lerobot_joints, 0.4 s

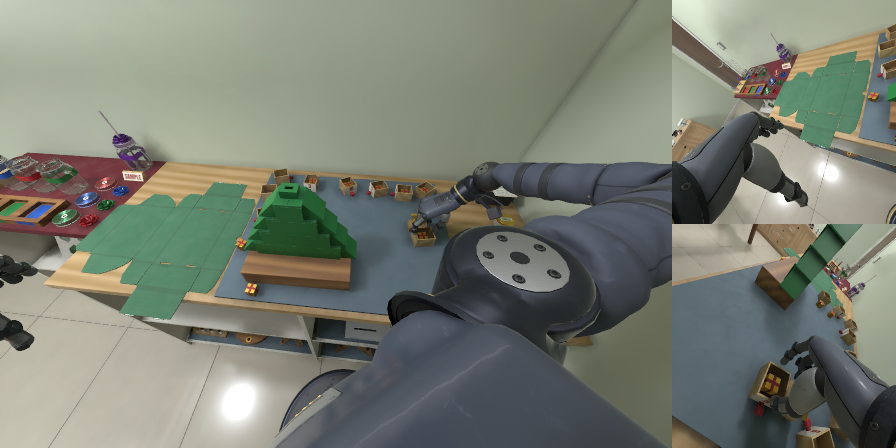R joints 79 115 -112 96 136 -53 -96, 247 -553 69, 0 0 -100, 65 76 0, 32, tips 12 14 124, 20 80 125, 7 44 65, -10 42 58, -22 41 53. L joints 112 56 -90 130 76 -86 74, 460 180 332, 0 0 -100, -100 0 0, 96, tips 15 12 123, 21 -106 124, 4 -106 125, -13 -107 122, -28 -104 102. Torso joints 751. Base. Head -42 50. Camera 108 -52 618, 48 -43 -77, -67 -74 0
{"right_j1.pos": 79.3, "right_j2.pos": 114.9, "right_j3.pos": -111.8, "right_j4.pos": 96.2, "right_j5.pos": 136.3, "right_j6.pos": -52.9, "right_j7.pos": -95.9, "right_grip.pos": 34, "right_thumb_x.pos": 11.5, "right_thumb_y.pos": 14.5, "right_thumb_z.pos": 124.3, "right_index_x.pos": 19.7, "right_index_y.pos": 79.6, "right_index_z.pos": 125.0, "right_middle_x.pos": 6.5, "right_middle_y.pos": 44.0, "right_middle_z.pos": 65.0, "right_ring_x.pos": -9.8, "right_ring_y.pos": 42.3, "right_ring_z.pos": 58.0, "right_little_x.pos": -22.0, "right_little_y.pos": 40.6, "right_little_z.pos": 52.8, "left_j1.pos": 112.3, "left_j2.pos": 55.9, "left_j3.pos": -90.2, "left_j4.pos": 129.6, "left_j5.pos": 75.7, "left_j6.pos": -85.8, "left_j7.pos": 74.3, "left_grip.pos": 100, "left_thumb_x.pos": 15.1, "left_thumb_y.pos": 12.0, "left_thumb_z.pos": 123.1, "left_index_x.pos": 21.1, "left_index_y.pos": -105.7, "left_index_z.pos": 124.2, "left_middle_x.pos": 4.0, "left_middle_y.pos": -106.2, "left_middle_z.pos": 125.3, "left_ring_x.pos": -12.5, "left_ring_y.pos": -106.9, "left_ring_z.pos": 121.5, "left_little_x.pos": -28.1, "left_little_y.pos": -104.4, "left_little_z.pos": 102.2, "t1.pos": 751.1, "forward.pos": 0.0, "left.pos": 0.0, "turn_left.pos": 0.0, "pan.pos": -41.8, "tilt.pos": 49.9}

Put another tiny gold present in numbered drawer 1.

{"right_j1.pos": 77.6, "right_j2.pos": 115.0, "right_j3.pos": -105.7, "right_j4.pos": 100.1, "right_j5.pos": 133.3, "right_j6.pos": -54.2, "right_j7.pos": -91.2, "right_grip.pos": 24, "right_thumb_x.pos": 15.5, "right_thumb_y.pos": 23.0, "right_thumb_z.pos": 124.3, "right_index_x.pos": 16.0, "right_index_y.pos": 72.7, "right_index_z.pos": 125.0, "right_middle_x.pos": 6.5, "right_middle_y.pos": 43.6, "right_middle_z.pos": 73.1, "right_ring_x.pos": -10.8, "right_ring_y.pos": 40.3, "right_ring_z.pos": 65.6, "right_little_x.pos": -21.2, "right_little_y.pos": 39.3, "right_little_z.pos": 59.3, "left_j1.pos": 112.2, "left_j2.pos": 55.9, "left_j3.pos": -90.3, "left_j4.pos": 129.5, "left_j5.pos": 75.7, "left_j6.pos": -85.7, "left_j7.pos": 74.3, "left_grip.pos": 100, "left_thumb_x.pos": 15.1, "left_thumb_y.pos": 12.0, "left_thumb_z.pos": 123.1, "left_index_x.pos": 21.1, "left_index_y.pos": -105.7, "left_index_z.pos": 124.2, "left_middle_x.pos": 4.0, "left_middle_y.pos": -106.2, "left_middle_z.pos": 125.3, "left_ring_x.pos": -12.5, "left_ring_y.pos": -106.9, "left_ring_z.pos": 121.5, "left_little_x.pos": -28.1, "left_little_y.pos": -104.4, "left_little_z.pos": 102.2, "t1.pos": 751.1, "forward.pos": 0.0, "left.pos": 0.0, "turn_left.pos": 0.0, "pan.pos": -41.8, "tilt.pos": 49.9}
